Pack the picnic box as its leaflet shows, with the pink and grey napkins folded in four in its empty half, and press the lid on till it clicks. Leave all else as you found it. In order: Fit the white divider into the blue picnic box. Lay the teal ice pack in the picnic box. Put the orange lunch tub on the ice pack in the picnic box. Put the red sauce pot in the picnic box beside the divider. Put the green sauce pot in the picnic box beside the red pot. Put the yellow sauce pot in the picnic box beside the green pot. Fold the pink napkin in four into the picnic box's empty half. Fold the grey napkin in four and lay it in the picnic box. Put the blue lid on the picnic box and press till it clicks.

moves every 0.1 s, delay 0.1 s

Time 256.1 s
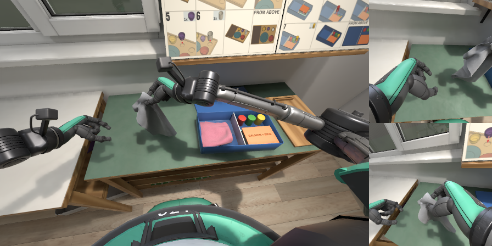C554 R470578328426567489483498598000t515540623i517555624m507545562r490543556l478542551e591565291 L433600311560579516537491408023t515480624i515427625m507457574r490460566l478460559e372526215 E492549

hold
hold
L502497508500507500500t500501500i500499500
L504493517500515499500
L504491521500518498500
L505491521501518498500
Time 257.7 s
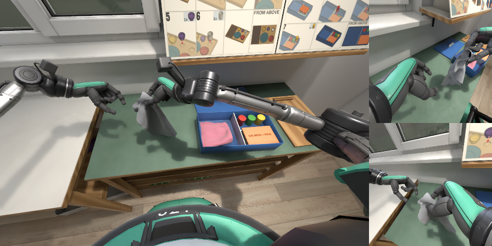C554 R470578328427567489483498598000t515540623i517555624m507545562r490543556l478542551e591565291 L439589335560574471462494408024t515480624i515426625m507457574r490460566l478460559e383563245 E492549

hold
hold
hold
hold
hold
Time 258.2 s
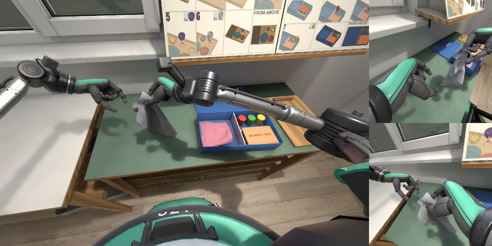C554 R470578328426567489483498598000t515540623i517555624m507545562r490543556l478542551e591565291 L440589336559574469459495409024t515480624i515426625m507457574r490460566l478460559e385563247 E492549

hold
hold
hold
hold
hold
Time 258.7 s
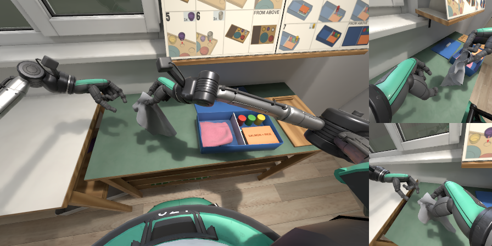C554 R470578328426567489483498598000t515540623i517555624m507545562r490543556l478542551e591565291 L440589336559574469459495409024t515480624i515426625m507457574r490460566l478460559e384563247 E492549

R492507499500500498500 L490504494499496500500
R484515497500500496500 L479509488499491500500
R479518496501500495500 L473512485499489500500
R479518496501500495500 L474512485500489500500
R480518496501500495500 L476513485499490500500
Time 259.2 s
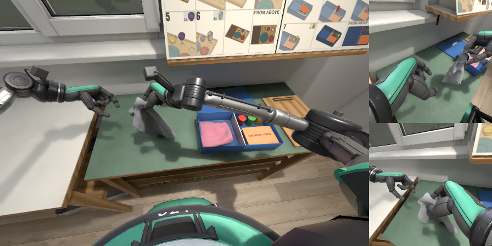C554 R464584327430571489482498598000t515540623i517555624m507545562r490543556l478542551e586568293 L432593332563574476471494405024t515480624i515426625m507457574r490460566l478460559e381561239 E492549

R481518497501500494500 L477514485499490500500
R482519497501501493500 L478515486499489500500
R481519498502501493500 L478517486499489501500
R481518497502500493500 L480519486499489500500
R481517497501500494500e476501506 L481521487500489500500
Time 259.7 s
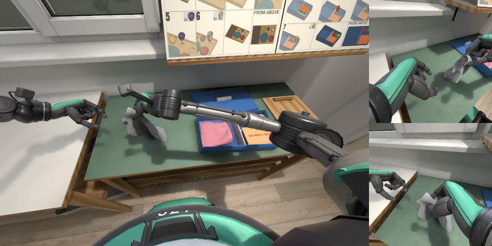C554 R454595326439579491483498598000t515540623i517555624m507545562r490543556l478542551e573572295 L420601325566574488490492401024t515480624i515426625m507457574r490460566l478460559e375553225 E492549

R481515497501500494500 L483522487500489500500
R482514497502500493500 L483522487499489500500
R482512497502500493500 L483522487499490500500
R483511497501501494500 L484521488499490500500
R489507498 L490513492
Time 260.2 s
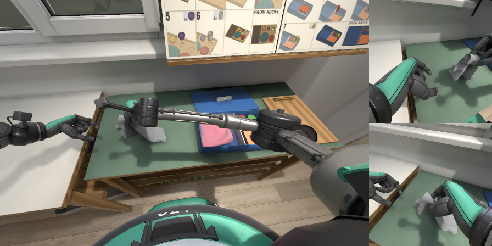C554 R444603325449586492482498598000t515540623i517555624m507545562r490543556l478542551e560573297 L410613318567574500510491401024t515480624i515426625m507457574r490460566l478460559e373543218 E492549

R496503499500500499500 L497505497500498501500
L500500500
hold
hold
R500499500
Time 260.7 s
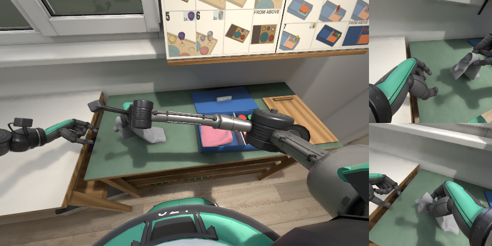C554 R442604324450586493483499598000t515540623i517555624m507545562r490543556l478542551e556573297 L409615317567574502514491401024t515480624i515426625m507457574r490460566l478460559e372540217 E492549

hold
hold
R500499500
hold
R500499500
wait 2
L502500507500507500500t500502500i500498500e503520504
L504501514501515500500e507539512
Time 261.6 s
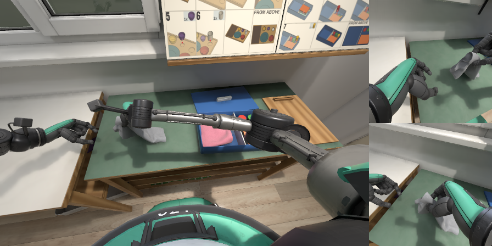C554 R442604324450586493483498598000t515540623i517555624m507545562r490543556l478542551e556573297 L409615317567574502514491401024t515480624i515426625m507457574r490460566l478460559e373540217 E492549

L505501518501519501500e511546519
L505502517500519501500
L506501517500518501500
L507501517501518501500
L507501516501519501500
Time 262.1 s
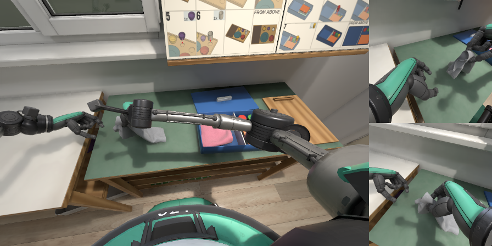C554 R443604324450587493483498598000t515540623i517555624m507545562r490543556l478542551e556573297 L411616325564575483483492402027t515482624i515424625m507457574r490460566l478460559e378560228 E492549

L508501514501519501500
L510501514501519502500
L512501513501519502500
L514501511501518501500
L516501509501518501500
